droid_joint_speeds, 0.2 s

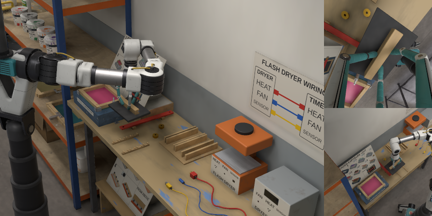R joints 73 78 -75 110 -93 90 64, 407 -356 187, -3 2 -100, -84 54 4, 39, tips 0 -8 199, 26 24 200, -26 24 200. Torso joints 475. Base. Camera -1400 -1221 1331, 81 31 -50, 37 -93 1

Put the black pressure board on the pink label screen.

[0.16, -0.61, -0.05, -0.28, -0.02, 0.14, 0.37, 0.86, 0.000, 0.000, 0.000, 0.000, 0.000, 0.000, 0.000, 0.000, 0.000, -0.006, 0.000, 0.000, 0.00]
